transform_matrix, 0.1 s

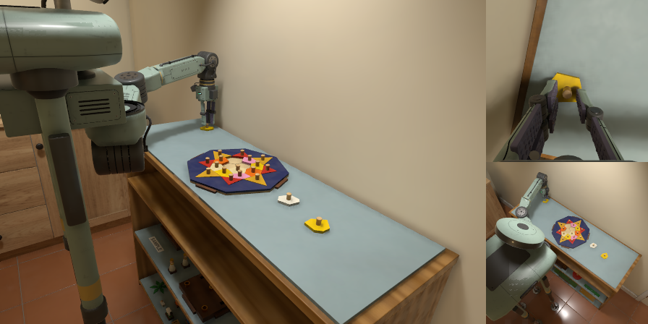R 690 446 50, 0 0 -100, -94 -35 0, 26. Base. Camera 71 -745 457, 52 75 -41, 84 -55 5
matrix: 0.347 -0.938 -0.001 0.690 -0.938 -0.347 -0.001 0.446 0.001 0.002 -1.000 0.050; gripper: 0.026
base: 0.000 0.000 0.000

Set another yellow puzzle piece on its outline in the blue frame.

matrix: 0.347 -0.938 -0.001 0.690 -0.938 -0.347 -0.001 0.445 0.000 0.001 -1.000 0.040
